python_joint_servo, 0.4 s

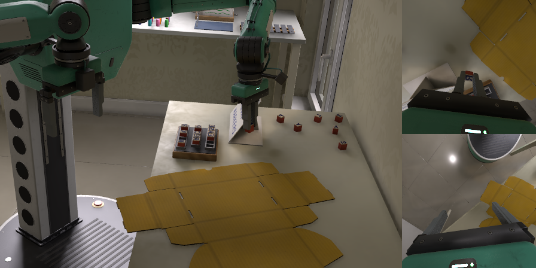R joints 127 69 -109 119 -71 98 -131, 459 -351 274, 0 0 -100, 0 100 0, 110. L joints 102 43 -108 111 88 -73 -117, 563 182 101, 12 -2 -99, -9 -100 1, 19. Torso joints 534. Base. Camera 1194 -988 754, -50 73 -47, 81 58 6
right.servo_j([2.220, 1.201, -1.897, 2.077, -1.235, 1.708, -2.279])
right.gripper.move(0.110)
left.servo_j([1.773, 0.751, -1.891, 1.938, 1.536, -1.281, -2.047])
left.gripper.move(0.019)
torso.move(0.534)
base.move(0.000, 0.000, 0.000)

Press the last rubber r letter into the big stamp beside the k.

right.servo_j([2.219, 1.201, -1.897, 2.077, -1.236, 1.707, -2.280])
left.servo_j([1.786, 0.673, -1.908, 2.243, 1.409, -1.268, -2.222])
left.gripper.move(0.000)
